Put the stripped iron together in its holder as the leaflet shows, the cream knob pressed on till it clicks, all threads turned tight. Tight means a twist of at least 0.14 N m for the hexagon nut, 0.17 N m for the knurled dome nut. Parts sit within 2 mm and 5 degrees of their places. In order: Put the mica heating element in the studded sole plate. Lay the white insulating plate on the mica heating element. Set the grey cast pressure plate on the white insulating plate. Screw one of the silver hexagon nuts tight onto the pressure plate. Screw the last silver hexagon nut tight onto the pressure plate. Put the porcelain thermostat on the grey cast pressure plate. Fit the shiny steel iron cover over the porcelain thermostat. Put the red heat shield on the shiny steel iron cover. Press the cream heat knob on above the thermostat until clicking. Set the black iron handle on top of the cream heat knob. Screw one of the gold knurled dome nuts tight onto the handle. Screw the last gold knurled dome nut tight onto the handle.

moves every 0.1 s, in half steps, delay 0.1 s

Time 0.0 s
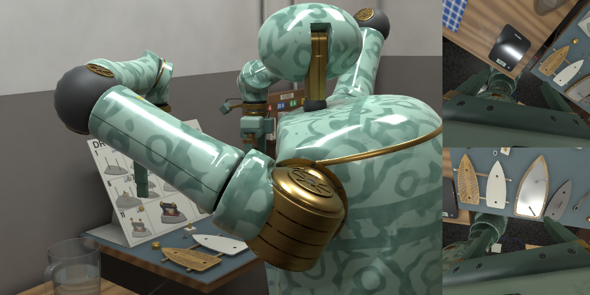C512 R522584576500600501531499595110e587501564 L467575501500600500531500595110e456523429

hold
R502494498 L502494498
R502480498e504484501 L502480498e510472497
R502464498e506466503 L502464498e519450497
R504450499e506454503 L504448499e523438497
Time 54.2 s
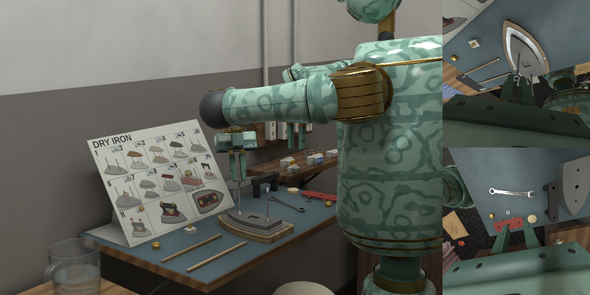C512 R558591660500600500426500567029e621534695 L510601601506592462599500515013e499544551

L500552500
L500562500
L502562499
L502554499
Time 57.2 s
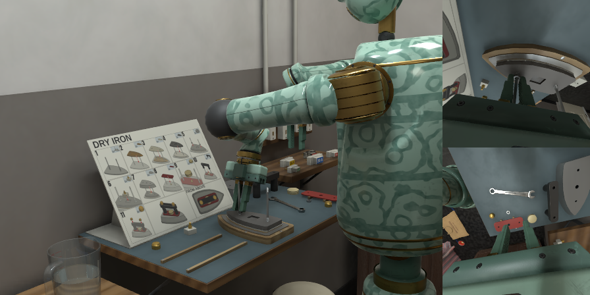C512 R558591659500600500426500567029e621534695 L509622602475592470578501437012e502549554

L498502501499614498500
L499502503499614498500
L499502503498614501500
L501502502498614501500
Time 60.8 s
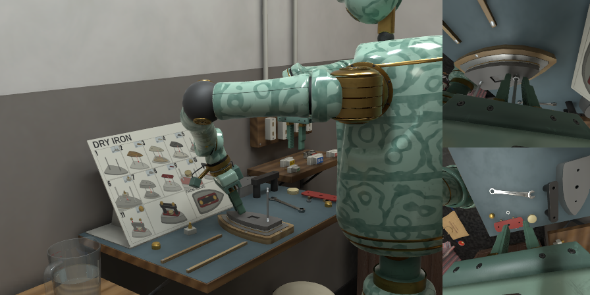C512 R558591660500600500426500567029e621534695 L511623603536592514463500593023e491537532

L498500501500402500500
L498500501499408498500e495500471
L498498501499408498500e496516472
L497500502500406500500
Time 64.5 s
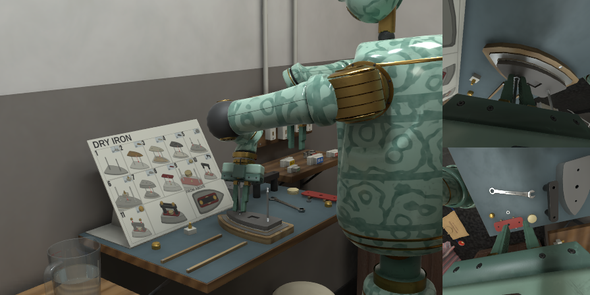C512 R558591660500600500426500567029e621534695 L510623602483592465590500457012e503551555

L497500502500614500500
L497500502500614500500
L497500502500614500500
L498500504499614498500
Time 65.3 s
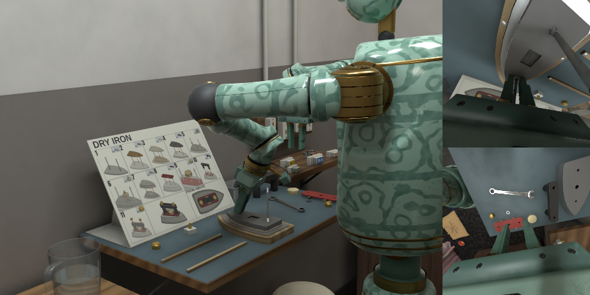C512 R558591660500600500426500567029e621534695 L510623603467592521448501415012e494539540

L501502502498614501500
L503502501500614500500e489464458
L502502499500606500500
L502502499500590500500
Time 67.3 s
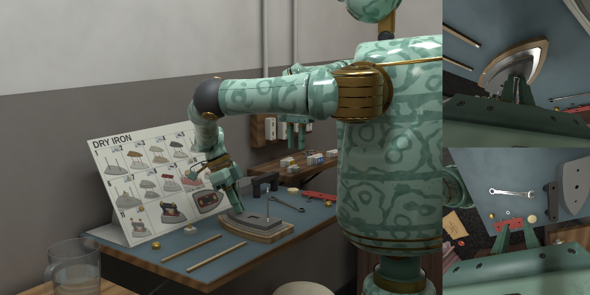C512 R558591660500600500425500567029e621534695 L511623602537592487532500595012e496537547

hold
hold
L500500500
L500500500500492500500
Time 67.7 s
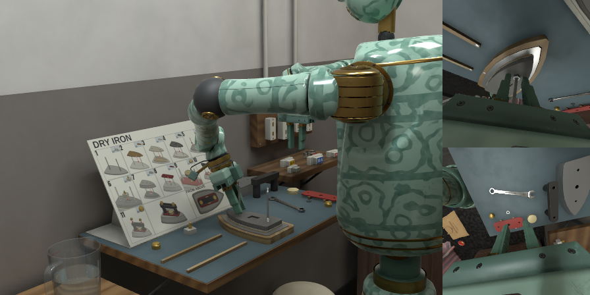C512 R558591660500600500426500567029e621534695 L511623602537592487532500595023e496537547

L501500502500462500500
L501500502501428502500
L498500501501402502500
L499498503500392500500e476492426
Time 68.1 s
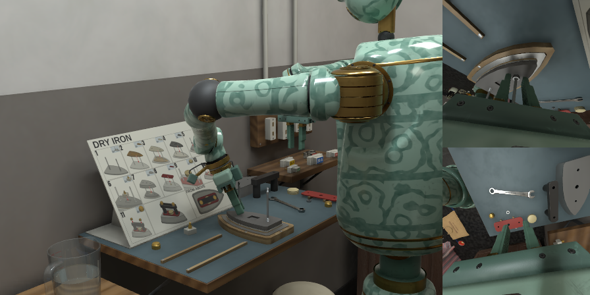C512 R558592660500600499426500567029e621534695 L511623603539592501498500600023e494538541

L499498503499392498500
L499498503499396498500
L498500501500400500500
L498500501500406500500e495492471
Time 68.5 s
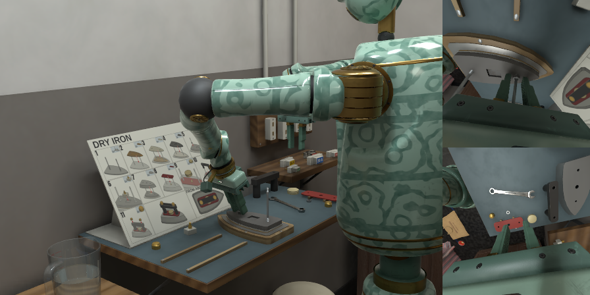C512 R558591660500600500426500567029e621534695 L511623603528592527430500571023e490535528

L498498501500410500500e496508472
L497498502500410500500
L497500502500408500500
L497500502500402500500
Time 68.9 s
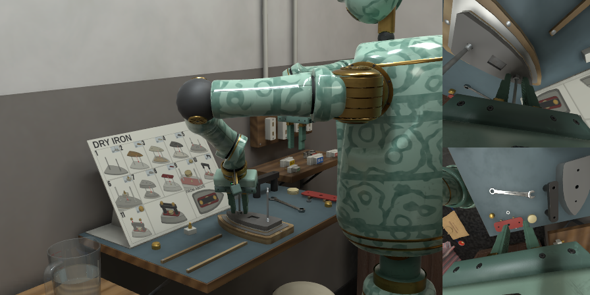C512 R558591660500600500426500567029e621534695 L511623604506592538401500514023e489535523

L496500500500392500500
L495498499501384502500
L496498498499382503500e515528558
L496500498498384501500e521514576
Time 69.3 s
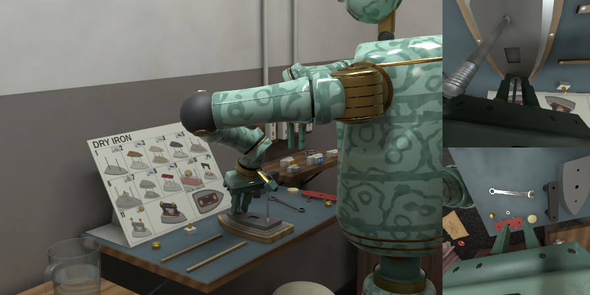C512 R558591660500600500426500567029e621534695 L510623603477592532420501440023e490543527

L498500497498384501500e526498584
L500500496498382501500e529490585
L500498496498384501500e532486579
L500498496498384501500
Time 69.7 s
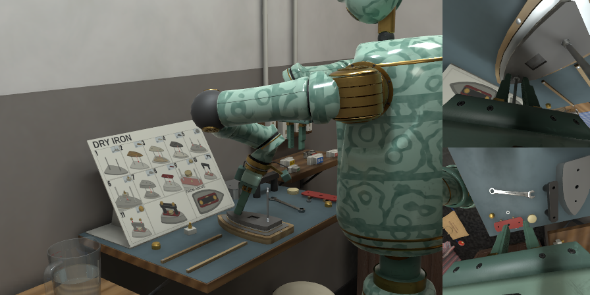C512 R558592660500600500426500567029e621534695 L509623603462592504491500400023e495543543

L502498496498384501500
L504500495500384500500
L502498496500386500500
L502498496500386500500
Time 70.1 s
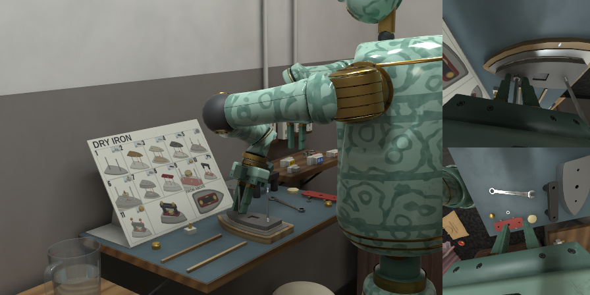C512 R558592660500600500426500567029e621534695 L509623602472592474568500427023e501547553

L505500497498386501500
L506500499498392501500
L504500500500404500500
L502500499500434500500
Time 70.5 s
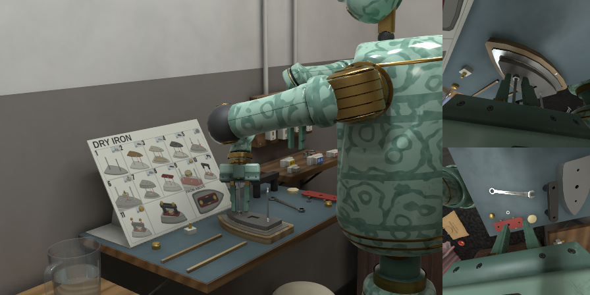C512 R558591660500600500426500567029e621534695 L510623602499592461600500499023e504553554

L501500497500470500500
hold
hold
L500498500501502502486
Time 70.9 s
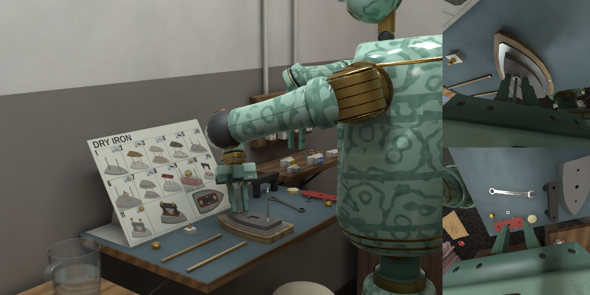C512 R558591660500600500426500567029e621534695 L511623602508592461598500520023e503556553

hold
hold
hold
hold
L500500500500522500496
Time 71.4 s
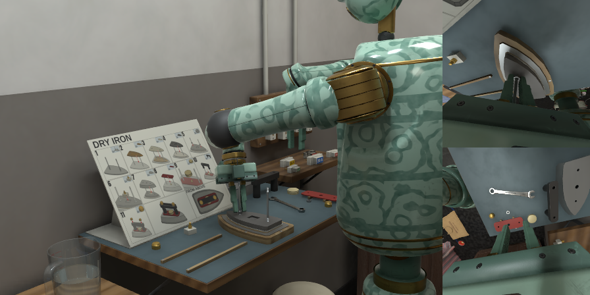C512 R558591660500600500426500567029e621534695 L511623602507592462598500519012e503556553

L497500499500556500500
L497500499500586500500
L496500500500604500500
L496500500500612500500
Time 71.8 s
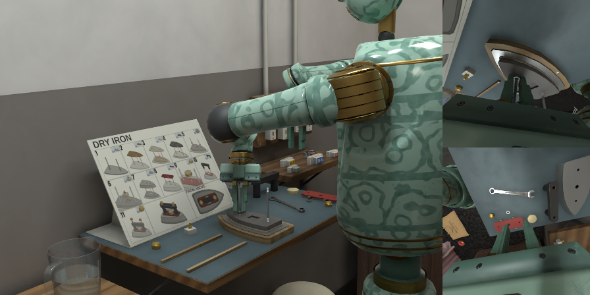C512 R558591660500600500426500567029e621534695 L510623602490592462597501475012e503552554

L497500502500614500500
L497500502500614500500
L497500502499614498500
L497500502499614498500
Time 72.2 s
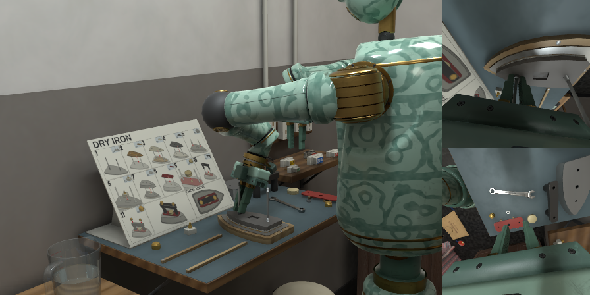C512 R558591660500600500426500567029e621534695 L509623602465592483546501411012e501545553

L498500504500614500500
L499502503500614500500
L499502503500614500500
L501502502498614501500
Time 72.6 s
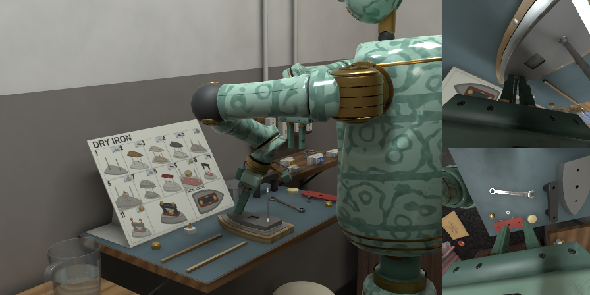C512 R558591660499600500426500567029e621534695 L510623603463592515465501406012e495540544

L501502502498614501500
L503502501497614499500e483472443
L502502499499614498500e491458464
L502502499500604500500
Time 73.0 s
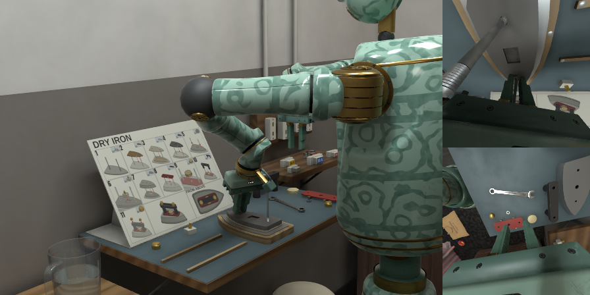C512 R558591660500600500426500567029e621534695 L510623604486592536407501464012e490535530

L502502499500588500500
L501502497498576501500
L501500497499572503500
L502500499501570502500e499512498
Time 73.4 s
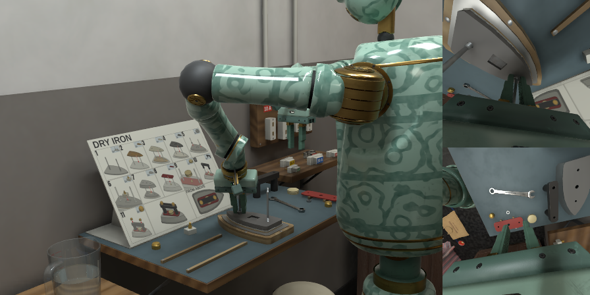C512 R558592660500600500426500567029e621534695 L511623604511592538404501527012e490527529

L502500499500570500500e495546487
L502500499500576500500e496558489
L502500499502586499500e501556506
L502500496502596499500
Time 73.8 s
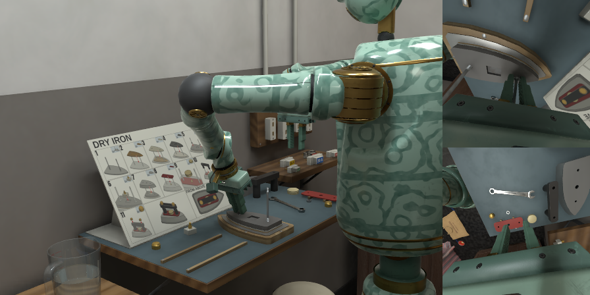C512 R558592660500600500426500567029e621534695 L511623603528592526431501573012e490533528

L502500496502606499500
L502500496502610499500
L501500497502604499500
L501500497503588501500
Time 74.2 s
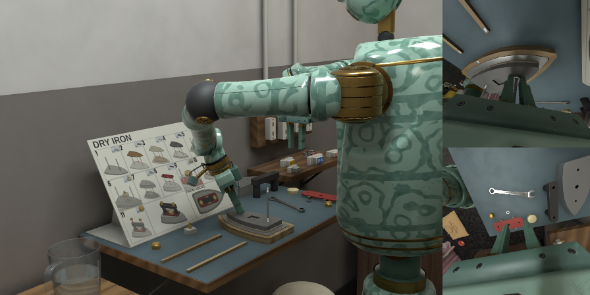C512 R558592660500600500426500567029e621534695 L511623603540592499500501600012e493538538

L502500499503552501500
L500498500500520500500
L500498500500504500500
hold
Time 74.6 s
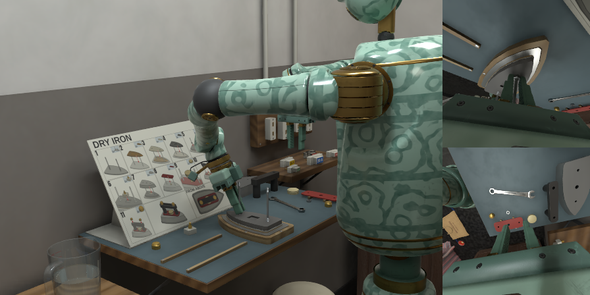C512 R558591660500600500425500567029e621534695 L511623602537592487532500595012e496538546

L500498500501500502511
hold
hold
hold
L500500500500494500500
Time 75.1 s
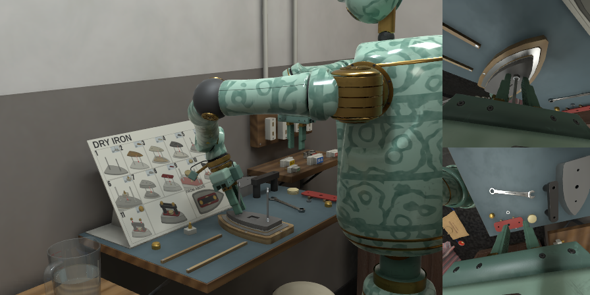C512 R558591660500600500426500567029e621534695 L511623602537592487532500595023e496537546

L501500502500464500500
L503500501500432500500
L500500500500406500500
L499500503500392500500
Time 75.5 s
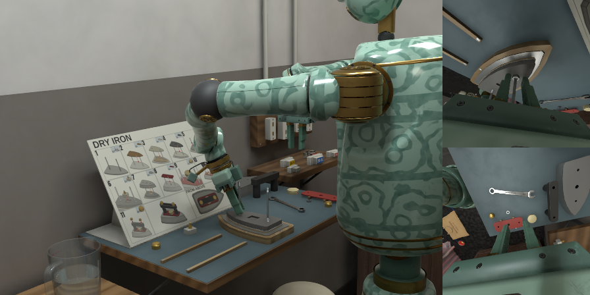C512 R558592660500600499426500567029e621534695 L511623603539592496508500600023e494538541

L499500503500390500500
L499498503500394500500
L498498501499400498500
L498498501499404498500e494504462
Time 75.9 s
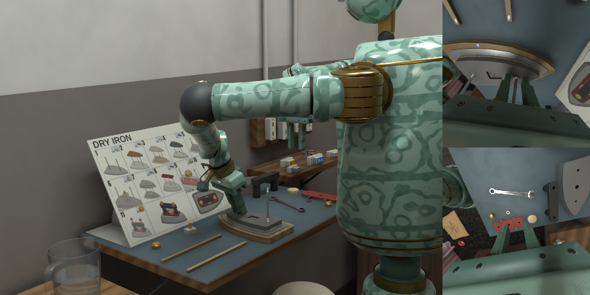C512 R558591660500600500426500567029e621534695 L511623603530592524437500578023e490537527

L498500501500406500500
L498500501500404500500e499520482
L497500502500402500500
L496500500500394500500
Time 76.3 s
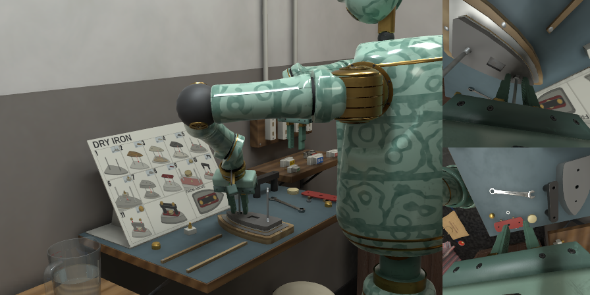C512 R558591660500600500426500567029e621534695 L511623604509592538402500521023e489539522

L496500500501388502500
L495498499499384503500
L495498499498382501500e517524564
L496498498500382500500e521496585
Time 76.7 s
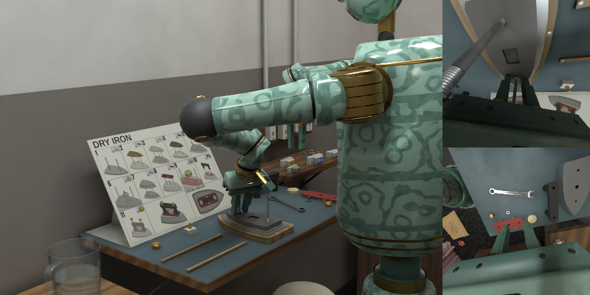C512 R558591660500600500426500567029e621534695 L510623603479592533416500446023e491546526

L498500497499382503500e524468597
L500500496499384503500e530468596
L501498495498384501500e533490576
L501498495498384501500
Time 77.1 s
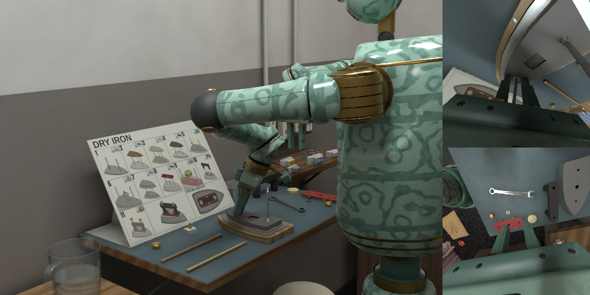C512 R558592660500600500426500567029e621534695 L509623603461592507484501401023e495543544

L501498495500384500500
L502500496500384500500
L503500498500386500500
L505500497500386500500
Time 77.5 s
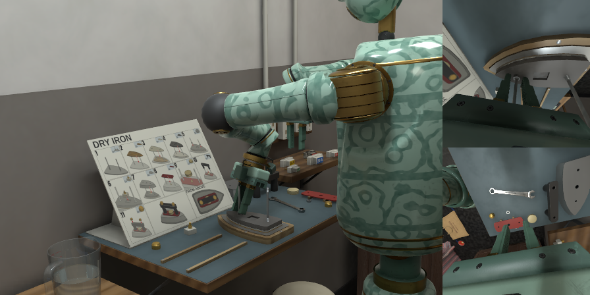C512 R558591660500600500426500567029e621534695 L509623602470592476564501423023e501547553

L505498497500386500500
L503498498500394500500
L503500498500408500500
L502500499500442500500
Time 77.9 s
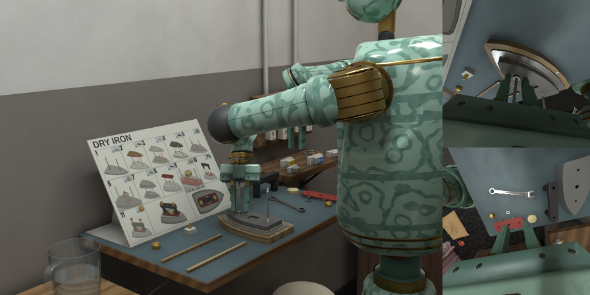C512 R558591660500600500426500567029e621534695 L510623602497592461600500493023e504554554

L502500499500476500500
hold
hold
L500498500500502500486
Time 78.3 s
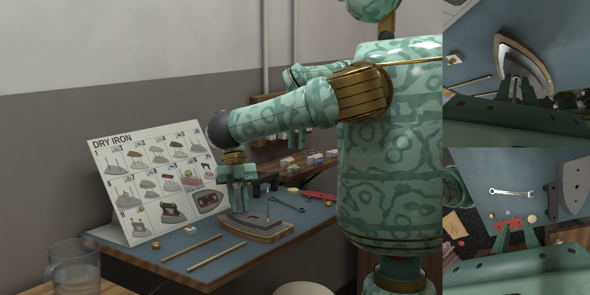C512 R558591660500600500426500567029e621534695 L511623602508592462598500520023e503556552

hold
L500498500500504500500
L500500500500528500500
L497500499500562500496
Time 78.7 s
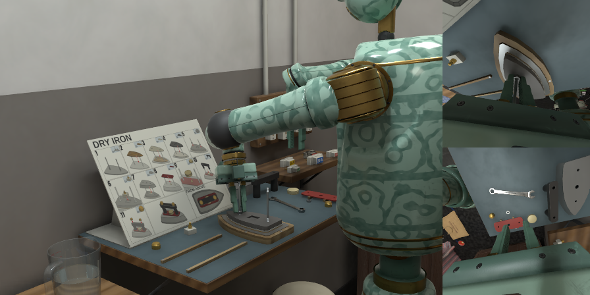C512 R558592660500600500426500567029e621534695 L511623602507592461598500519012e504556553

L497500499500592500500
L496500500500608500500
L496500500502614499500
L497500502502614499500
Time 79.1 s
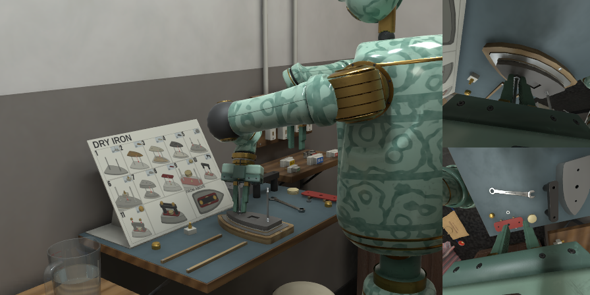C512 R558591660500600500426500567029e621534695 L510623602484592464592500461012e503551555

L497500502500614500500
L497500502500614500500
L497500502500614500500
L498500504500614500500
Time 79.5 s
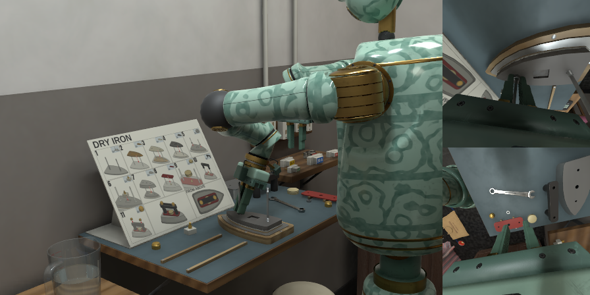C512 R558591660500600500426500567029e621534695 L509623603463592488532501405012e499544550

L499500503498614501500
L499500503498614501500
L501500502500614500500
L501500502500614500500e479476436
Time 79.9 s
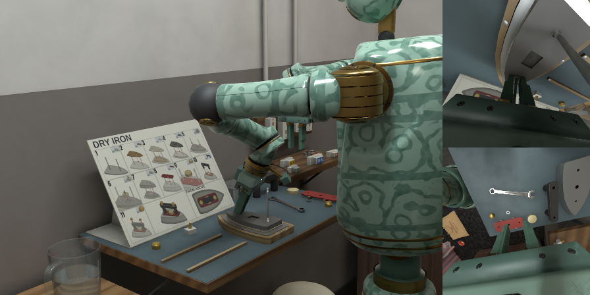C512 R558591660500600500426500567029e621534695 L510623603466592520451500413012e493539539

L503500501500614500500
L502500499500612500500e492460466
L502502499500600500500
L502502499498586501500
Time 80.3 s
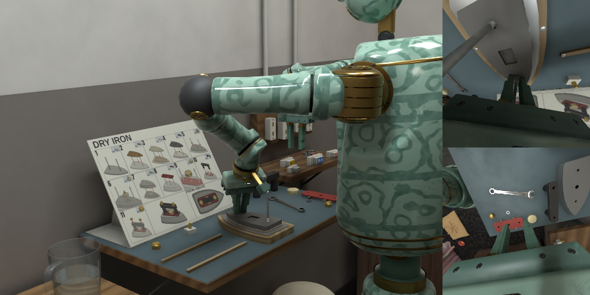C512 R558592660500600500426500567029e621534695 L510623604492592539403501478012e490533528

L502500499498578501500
L502500499498574501500
L502500499500572500500e497526495
L502500499503572501500e493554481
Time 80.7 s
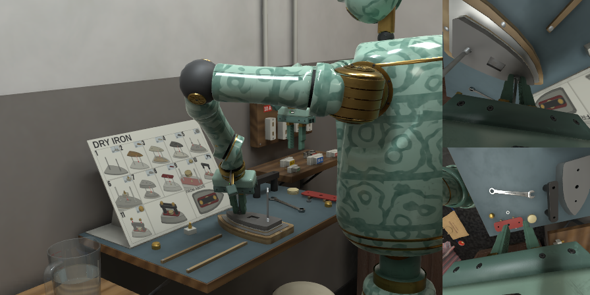C512 R558592660500600500426500567029e621534695 L511623604515592536407501537012e491526530

L502500499502578499500e498556492
L502500499500590500500e504552511
L502500496500600500500
L502500496502608499500
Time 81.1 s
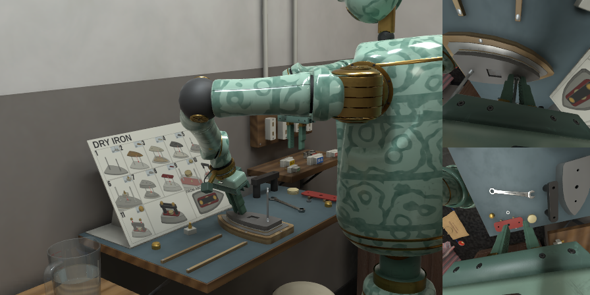C512 R558591660500600500426500567029e621534695 L511623603532592521442501582012e490537529

L501500497502608499500
L501500497503600501500
L501498497503578501500
L500498500502542499500
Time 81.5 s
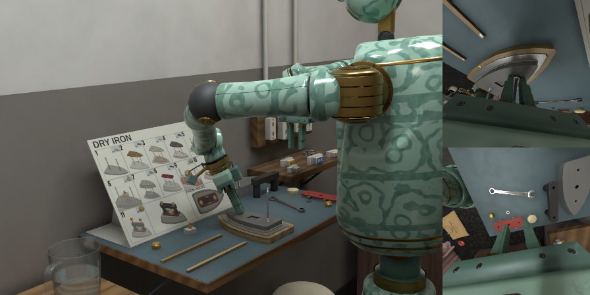C512 R558592660500600500426500567029e621534695 L511623602539592494514501599012e495539542

L500498500
hold
L500498500501500502500
hold
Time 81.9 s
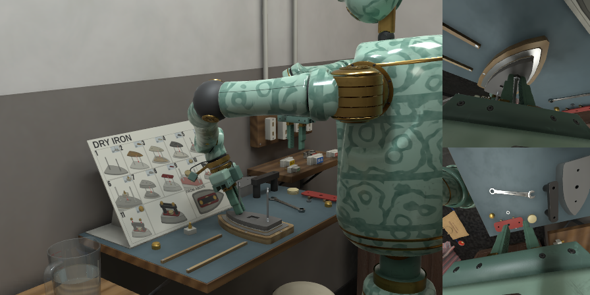C512 R558591660500600500425500567029e621534695 L511623602538592487532500595012e496538546

hold
hold
L500498500500500500511
hold
hold
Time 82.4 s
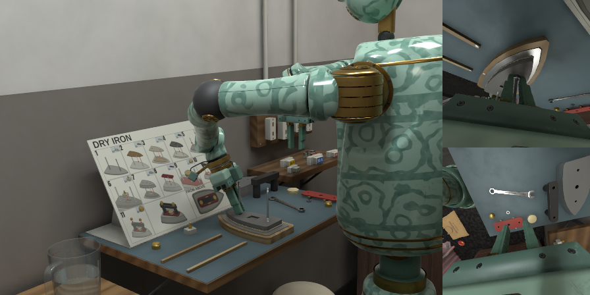C512 R558591660500600500426500567029e621534695 L511623602537592487532500595023e496538546

hold
L502500499500498500500
L503500501500472500500
L501500502500438500500
L500500500500408500500
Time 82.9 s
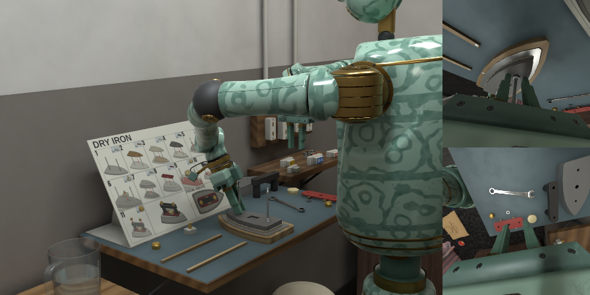C512 R558592660500600500426500567029e621534695 L511623603538592490525500597023e496538545

L498500501500394500500
L499498503500390500500
L499498503500394500500e486484444
L499498503500400500500
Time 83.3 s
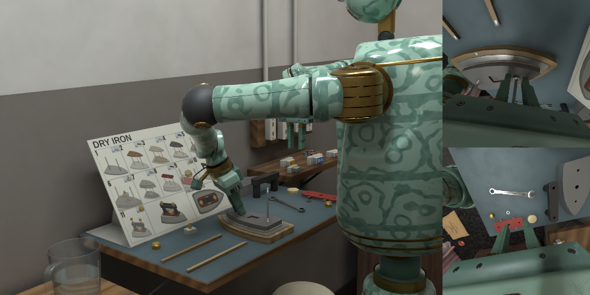C512 R558591660500600500426500567029e621534695 L511624603535592517456500590023e491539530

L499498503500406500500e494486469
L497500502500408500500
L496500500499408498500
L497500499500406500500
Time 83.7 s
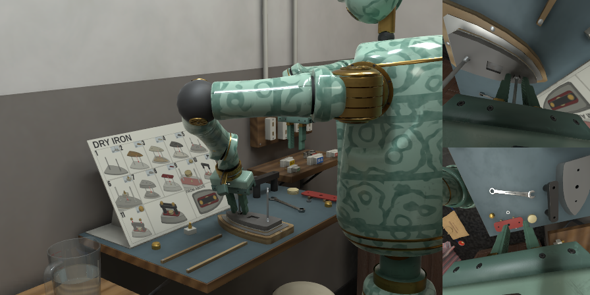C512 R558592660500600500426500567029e621534695 L511624604516592535409500541023e489536523

L498500501500402500500
L497500502500392500500
L496498500500386500500
L495498499499384503500
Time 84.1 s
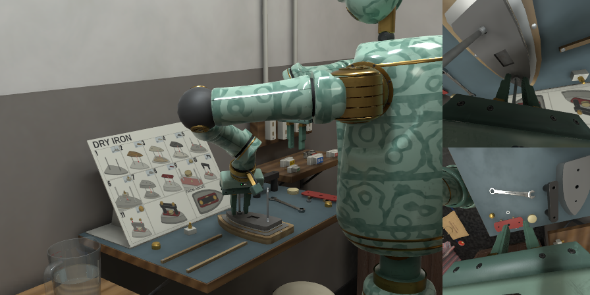C512 R558591660500600500426500567029e621534695 L510624604490592537404501472023e490541524

L496500498499382503500e520522570
L498500497498382501500e524496585
L500500496498382501500e528476592
L500498496498384501500e531482581
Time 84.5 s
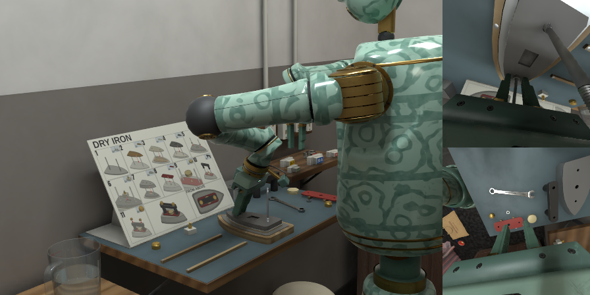C512 R558591660500600500426500567029e621534695 L509624603466592517456501410023e493545537

L500498496498384501500
L501498495500384500500
L503500494500384500500
L502500496498384501500
